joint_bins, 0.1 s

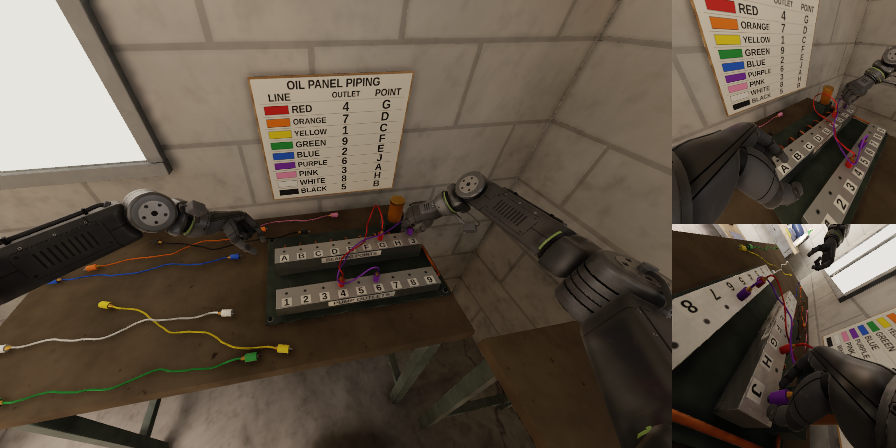R joints 71 38 -72 57 111 -63 -86, 646 -218 86, 28 3 -96, 4 100 5, 13, tips 13 21 104, 13 57 105, 6 36 62, -9 34 57, -18 32 50. L joints 76 67 -80 108 102 -44 35, 508 176 178, -23 -61 -76, -97 23 11, 17, tips 13 -19 104, 13 -60 106, 5 -37 63, -8 -33 56, -18 -33 50. Torso joints 745. Base. Head 0 42. Camera 138 0 572, 74 0 -67, 0 -100 0

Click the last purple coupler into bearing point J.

129 128 128 128 127 127 130 41 128 128 128 128 128 128 128 128 128 129 129 127 128 128 128 128 128 128 128 128 128 128 54 128 128 128 128 128 128 128 128 128 128 128 128 128 128 128 128 128 128 128 128 128
